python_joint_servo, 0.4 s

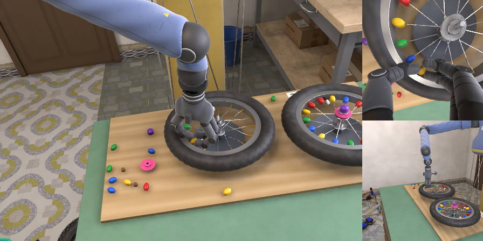R joints 79 35 -110 98 -70 -10 99, 681 -197 82, -8 -4 -100, 59 81 -8, 6, tips 0 -17 159, 15 8 158, -15 14 160. Torso joints 878. Camera 1359 -313 789, -74 9 -67, 22 97 -11
arm.servo_j([1.386, 0.610, -1.920, 1.718, -1.219, -0.167, 1.732])
arm.gripper.move(0.006)
arm.move_thumb(0.000, -0.017, 0.159)
arm.move_index(0.015, 0.008, 0.158)
arm.move_middle(-0.015, 0.014, 0.160)
torso.move(0.878)

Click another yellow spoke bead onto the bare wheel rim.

arm.servo_j([1.385, 0.611, -1.919, 1.717, -1.218, -0.167, 1.731])
arm.gripper.move(0.016)
arm.move_thumb(0.000, -0.023, 0.159)
arm.move_index(0.015, 0.012, 0.158)
arm.move_middle(-0.015, 0.018, 0.160)
